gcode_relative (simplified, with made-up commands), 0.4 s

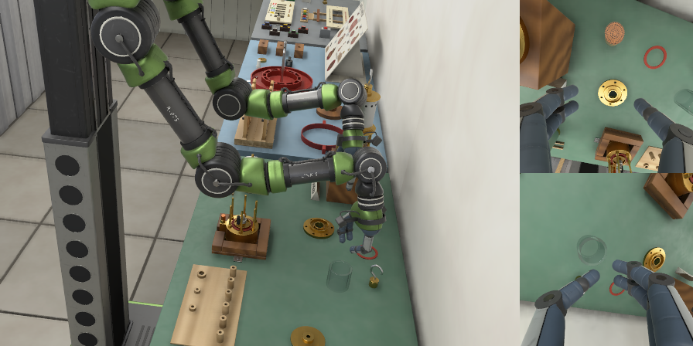R 617 -182 991, -18 27 -94, -52 79 33, 17, tips 0 -18 145, 12 16 147, -12 17 147. L 609 79 1022, 0 0 -100, 19 -98 0, 74, tips 0 46 145, 12 -45 147, -12 -45 146. Base. Camera 421 -1333 1901, -3 84 -54, 99 9 8

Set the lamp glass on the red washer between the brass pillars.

T1 G91 G1 X9.0 Y-16.2 Z-38.2 A-4.8 B-3.7 C16.4 S17.3
T2 G91 G1 X0.0 Y0.0 Z0.0 A0.0 B0.0 C0.0 S74.9
